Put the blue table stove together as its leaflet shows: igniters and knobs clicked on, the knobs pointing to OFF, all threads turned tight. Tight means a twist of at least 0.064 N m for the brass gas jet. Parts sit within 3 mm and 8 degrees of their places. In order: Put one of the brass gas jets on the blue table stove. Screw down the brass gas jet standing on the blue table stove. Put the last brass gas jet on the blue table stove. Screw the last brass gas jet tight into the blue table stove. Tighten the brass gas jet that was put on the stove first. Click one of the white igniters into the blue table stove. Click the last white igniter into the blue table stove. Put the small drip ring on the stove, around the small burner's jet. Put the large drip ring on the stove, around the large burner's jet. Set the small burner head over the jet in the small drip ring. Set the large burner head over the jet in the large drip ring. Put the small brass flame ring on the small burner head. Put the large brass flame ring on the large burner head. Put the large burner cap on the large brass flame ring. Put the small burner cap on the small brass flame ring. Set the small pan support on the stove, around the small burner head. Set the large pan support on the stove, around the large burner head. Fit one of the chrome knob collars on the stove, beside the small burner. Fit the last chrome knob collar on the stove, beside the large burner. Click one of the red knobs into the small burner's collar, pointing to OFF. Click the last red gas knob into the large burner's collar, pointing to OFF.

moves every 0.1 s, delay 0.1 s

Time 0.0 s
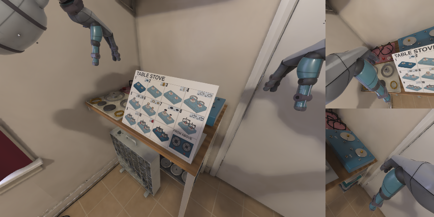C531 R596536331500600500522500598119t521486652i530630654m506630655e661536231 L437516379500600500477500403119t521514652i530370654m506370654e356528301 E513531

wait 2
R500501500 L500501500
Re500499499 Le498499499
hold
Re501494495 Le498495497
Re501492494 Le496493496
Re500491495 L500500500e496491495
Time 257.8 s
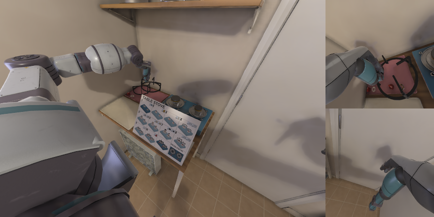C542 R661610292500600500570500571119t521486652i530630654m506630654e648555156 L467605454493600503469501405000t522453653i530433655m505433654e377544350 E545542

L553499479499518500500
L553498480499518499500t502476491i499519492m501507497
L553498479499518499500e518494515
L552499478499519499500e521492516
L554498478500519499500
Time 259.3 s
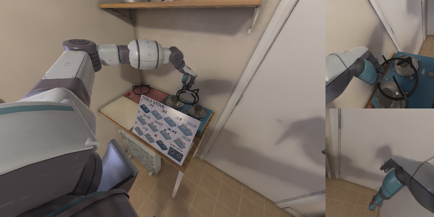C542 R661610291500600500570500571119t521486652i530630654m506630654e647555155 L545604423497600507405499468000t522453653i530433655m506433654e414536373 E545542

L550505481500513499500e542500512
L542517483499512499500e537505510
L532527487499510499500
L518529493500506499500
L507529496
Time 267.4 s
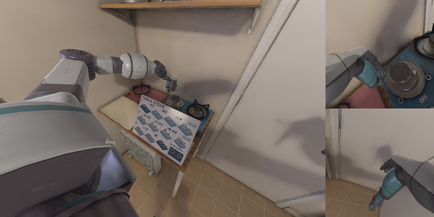C542 R661610292500600500570500571119t521486652i530630654m506630654e647555156 L511630454501600498430500428024t521464653i530420655m506419654e405545369 E545542

L454506532501483502500
L453506532501482502500
L453506532501482502500e494498497
L453506532501483502500
L453505532501483502500
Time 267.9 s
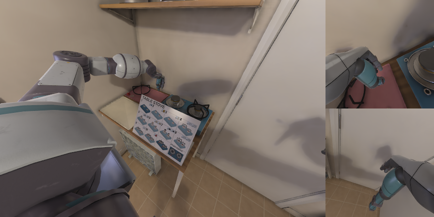C542 R661610292500600500570500571119t521486652i530630654m506630654e647555156 L487633470499600499455499411024t521464653i530420655m506419654e401545367 E545542

L452505532501483502500
L452506532501483502500
L453506533501484502500
L454506533501484502500e509499504
L453506533501484502500
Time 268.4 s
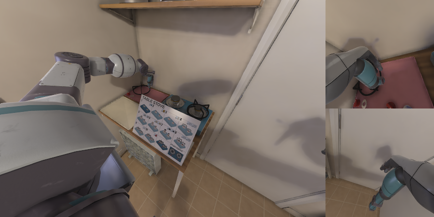C542 R661610292500600500570500571119t521486652i530630654m506630654e647555156 L462636487497600499483498401024t521464653i530420655m506419654e402547368 E545542

L454505532501485502500
L454506532501486503500
L454506532501487502500
L457506530501488502500
L461505527501490502500
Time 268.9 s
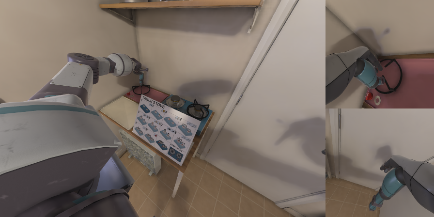C542 R661610291500600500570500571119t521486652i530630654m506630654e647555156 L441638501495600498505498400024t521464653i530420655m506419654e409549371 E545542

L470505522501492502500
L478504516501494502500
L488502510
L495500505501499501500
hold
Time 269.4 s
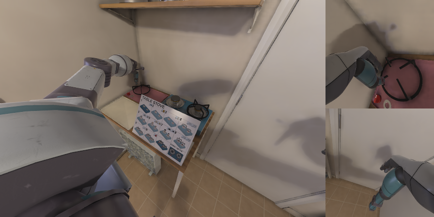C542 R661610291500600500570500571119t521486652i530630654m506630654e647555155 L428639510494600498516499401024t521464653i530420655m506419654e421556375 E545542

hold
hold
hold
hold
L500501500
L500501501
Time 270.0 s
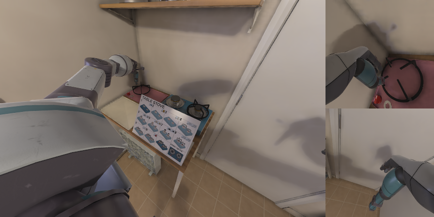C542 R661610291500600500570500571119t521486652i530630654m506630654e647555156 L428639510493600498516499401024t521464653i530420655m506419654e421556375 E545542

hold
hold
hold
L500510499e504502501
L500520499e508508502
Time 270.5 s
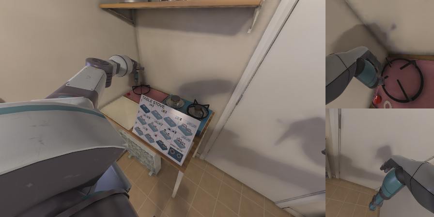C542 R661610291500600500570500571119t521486652i530630654m506630654e647555156 L428641510494600498516499401024t521464653i530420655m506419654e422556375 E545542

L501526500e512513501
L501524500e511514501
L500516501
L500511500
hold
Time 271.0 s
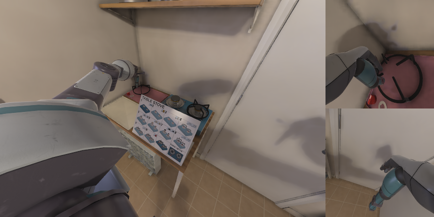C542 R661610291500600500570500571119t521486652i530630654m506630654e647555155 L428651510494600498516499401024t521464653i530420655m506419654e428562376 E545542

hold
hold
L500501500t500498500i500502500m500501501
Lt500495500i500506500m500504501
Lt500495500m500505500
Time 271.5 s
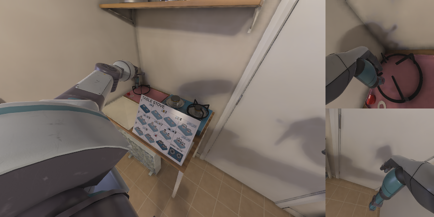C542 R661610291500600500570500571119t521486652i530630654m506630654e647555155 L428652510493600498516499401020t521462653i530422655m506421655e428563376 E545542

Lt500495500i500506500m500506500
Lt500496500i500506500m500506500
Lt500496500i500506500m500505500
Lt500496500i500506500m500506500
Lt500496500i500502500m500506500
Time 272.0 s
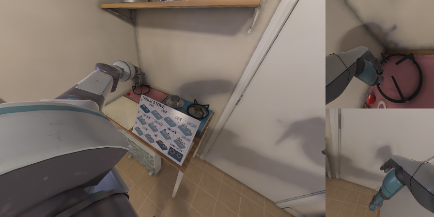C542 R661610291500600500570500571119t521486652i530630654m506630654e647555156 L428651510493600498516499401006t522456653i530430655m506429655e428563376 E545542

Lt500498500i500501499m500506500
Lt500495499i500506498m500502499
Lt501485495i499513496m500504497
Lt503476490i499518493m500507495
Lt503475489i499518492
Lt503474490i499519492m501509496
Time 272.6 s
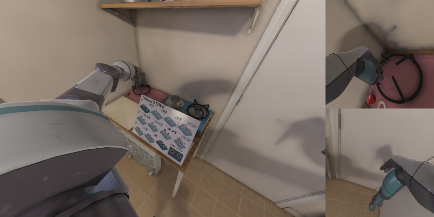C542 R661610291500600500570500571119t521486652i530630654m506630654e647555155 L428651510493600498516499401000t521454653i529433655m505432654e428563376 E545542

Lm501508496
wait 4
L499499499
L498499499
hold
hold
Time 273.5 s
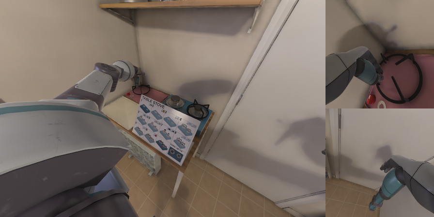C542 R661610291500600500570500571119t521486652i530630654m506630654e647555155 L428651509493600498516500401000t521454653i527433655m506433654e427562375 E545542

hold
L500490500
L500481500
L500472500
L500471499
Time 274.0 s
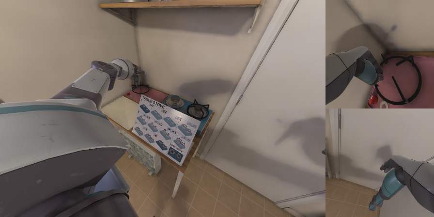C542 R661610291500600500570500571119t521486652i530630654m506630654e647555155 L428647509493600498516500401000t521454653i527433655m506433654e425560375 E545542

L500475499
L501482500
L501492500
Lt503474490m500506498
hold
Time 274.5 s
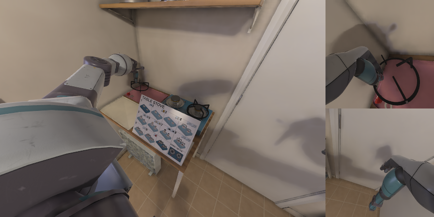C542 R661610291500600500570500571119t521486652i530630654m506630654e647555155 L428638509493600498516499401000t521454653i527433655m506434654e421554375 E545542

hold
hold
hold
hold
L501498499
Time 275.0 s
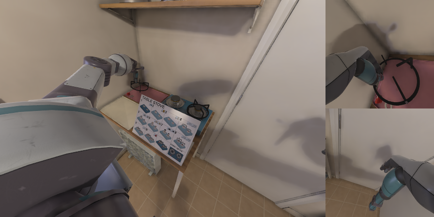C542 R661610291500600500570500571119t521486652i530630654m506630654e647555155 L428638509493600498516499401000t521453653i527433655m505433654e421554375 E545542

hold
hold
L501499500
L501499500
hold
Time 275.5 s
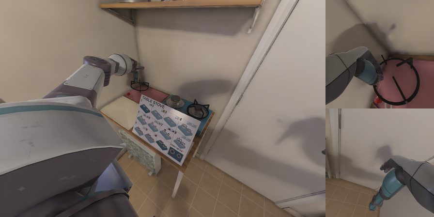C542 R661610291500600500570500571119t521486652i530630654m506630654e647555155 L428638509493600498516499401000t521453653i527433655m505433654e421554375 E545542

L501492497500502499500
L503481492500505499500
L507471482501509500500
L513467469500512500500
L518468459500515499500
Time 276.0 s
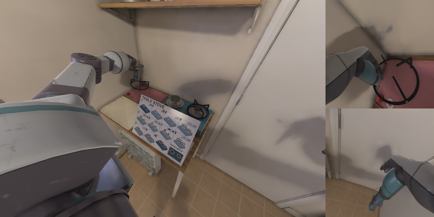C542 R661610291500600500570500571119t521486652i530630654m506630654e647555155 L431629503492600500506500400000t521453653i527433655m505433654e406548369 E545542

L521469454499518499500t502474490i502520492
L522471453499519499500
L523473453498519499500
L522474453498520499500i498518493
L522474454498520499500
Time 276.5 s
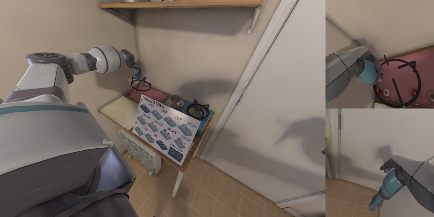C542 R661610291500600500570500571119t521486652i530630654m506630654e647555155 L441617482492600502477500403000t520454653i531434655m505432655e386545358 E545542

L524475456498520499500
L528477459498520498500
L534482464498520499500i501519492
L540486470498520499500
L547490476498521499500
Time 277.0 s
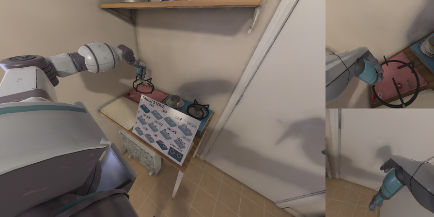C542 R661610291500600500570500571119t521486652i530630654m506630654e647555156 L457605461494600505443500418000t520454653i533435655m505432655e375544349 E545542

L550494481498521499500i496515493m501508496
L552497484499520499500
L553498486499520499500t505474489
L554499487499520500500t506474490i499518493e526494521
L555499488499520500500e530491522
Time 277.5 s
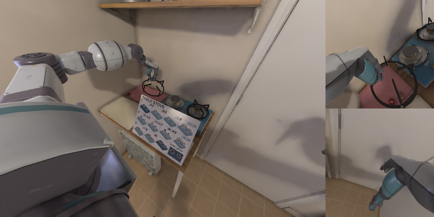C542 R661610291500600500570500571119t521486652i530630654m506630654e647555155 L480604453496600506420500440000t518453653i529434655m505432655e381544354 E545542

L557498487499520499500
L559499486499520499500
L557502487499518500500
L557501487500518500500t507474490
L553508488500516500500e537497519
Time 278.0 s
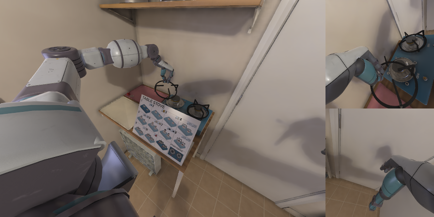C542 R661611292500600500570500571119t521486652i530630654m506630654e647555156 L511604447497600506404499473000t519453653i531434656m505432655e401541367 E545542

L545519489499515500500e536500517
L532529492499511500500e529505513
L518531496e517508507
L506530498e508508503
L500524499500500499500e504507502
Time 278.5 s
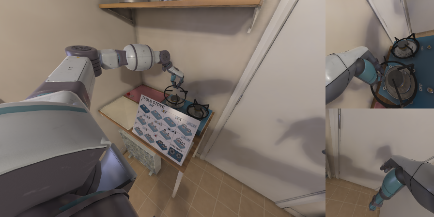C542 R661610291500600500570500571119t521486652i530630654m506630654e647555155 L526616443498600506401499489000t519453653i531434656m505432655e413542372 E545542

L499513499t508474490i498518492
L500505499
hold
hold
hold
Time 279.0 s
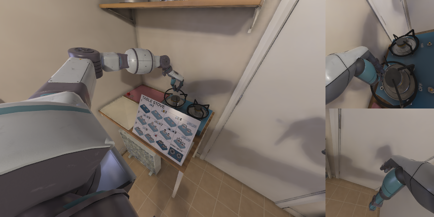C542 R661610291500600500570500571119t521486652i530630654m506630654e647555155 L526621443499600506401500489000t520453653i533434655m505432655e414544373 E545542

hold
L500500498500497499500
L502501496500494499500t509474490
L502502494500492498500
L502503494500494499500
L499499501500502501500
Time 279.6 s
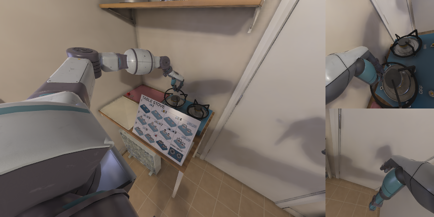C542 R661610291500600500570500571119t521486652i530630654m506630654e647555155 L527621442500600507402501482000t520453653i533435655m505431655e412544372 E545542

L499499502499505501500
Lt511474490i496518492m501510496
hold
hold
hold
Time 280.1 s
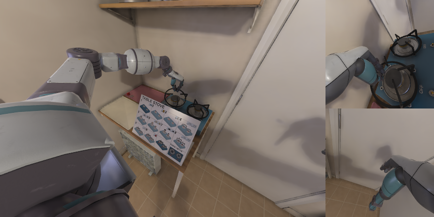C542 R661610291500600500570500571119t521486652i530630654m506630654e647555155 L526622443500600507401501485000t520453653i534435655m505432655e412544372 E545542

L499500501497499499500
L498502505491498497500
L497503508485497495500
L496503510482496494500t511473489i495519491
L495503510482496494500
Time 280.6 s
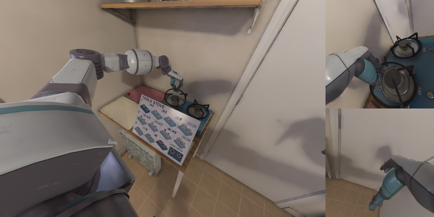C542 R661610291500600500570500571119t521486652i530630654m506630654e647555156 L526622444503600496402503482000t521453653i534435655m506432655e415546373 E545542

L495503510482496494500
L497504507486497495500
L500502503492499497500
L502502499t505475490i496521491m501505498
L500500497500498500500t499481492i496516493m501506497
